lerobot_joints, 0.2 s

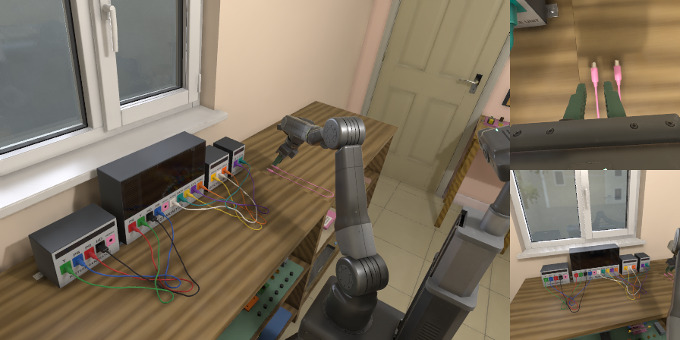R joints 36 43 60 17 58 -41, 597 -401 65, 42 -1 -91, -2 -100 0, 24. Torso joints 282. Base. Camera -13 862 851, 42 -74 -52, -83 -55 11
{"j1.pos": 35.9, "j2.pos": 42.7, "j3.pos": 59.7, "j4.pos": 16.5, "j5.pos": 57.8, "j6.pos": -41.4, "grip.pos": 22, "t1.pos": 282.1, "forward.pos": 0.0, "left.pos": 0.0, "turn_left.pos": 0.0}

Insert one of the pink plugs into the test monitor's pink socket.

{"j1.pos": 35.2, "j2.pos": 45.8, "j3.pos": 59.7, "j4.pos": 17.1, "j5.pos": 54.7, "j6.pos": -42.2, "grip.pos": 22, "t1.pos": 282.1, "forward.pos": 0.0, "left.pos": 0.0, "turn_left.pos": 0.0}
